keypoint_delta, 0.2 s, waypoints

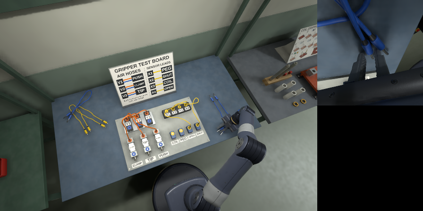R 469 1067 273, -41 88 -24, 51 1 -86, 20. Base. Camera 1086, 3 92 39, 100 -3 0

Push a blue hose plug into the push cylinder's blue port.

R504503501494499508505499490
